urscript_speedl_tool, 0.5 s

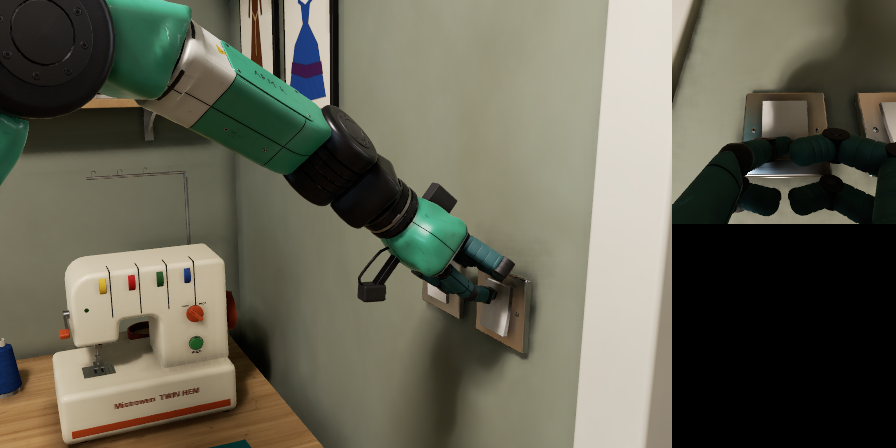R 166 241 726, 70 64 31, -42 2 91, 0, tips 0 0 147, 18 11 108, -18 11 108, -18 -11 108. Camera 1505, 0 22 98, 100 0 0

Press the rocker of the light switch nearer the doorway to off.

speedl(in_tool([0.058, -0.001, -0.081, 0.03, 0.12, 0.04]), a=5)
rq_move(255)
set_thumb([0.000, 0.000, 0.000])
set_index([0.000, 0.000, 0.000])
set_middle([0.000, 0.000, 0.000])
set_ring([0.000, 0.000, 0.000])
